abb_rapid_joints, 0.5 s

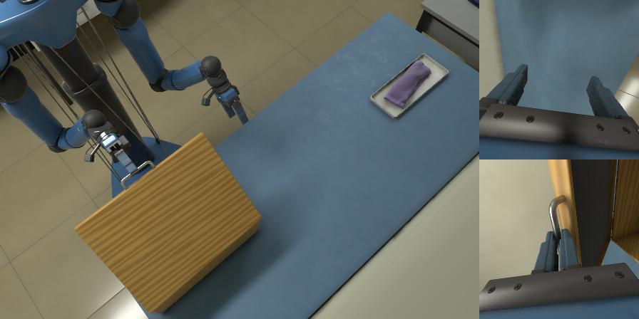R joints -36 -7 146 -41 -65 -63, 481 -85 1269, 99 -1 -13, -13 1 -99, 10. L joints 27 1 133 16 -101 69, 469 347 1097, 57 -1 -82, -82 2 -57, 94. Torso joints 786. Base. Camera 1155 -110 2425, -37 23 -90, 65 76 -7
T_ROB_R: MoveAbsJ [-36.5,-7.5,145.9,-41.4,-64.9,-63.5], vmax, fine, tool0;
T_ROB_R: g_MoveTo 9.9;
T_ROB_L: MoveAbsJ [27.2,0.7,132.7,16.1,-101.5,69.1], vmax, fine, tool0;
T_ROB_L: g_MoveTo 94.0;
Set_torso [785.7];
Set_base [0.0,0.0,0.0];

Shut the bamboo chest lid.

T_ROB_R: MoveAbsJ [-46.5,-23.0,142.0,-53.5,-61.3,-43.7], vmax, fine, tool0;
T_ROB_R: g_MoveTo 6.9;
T_ROB_L: MoveAbsJ [27.1,1.0,132.1,16.0,-101.3,69.1], vmax, fine, tool0;
Set_base [0.1,0.1,0.0];
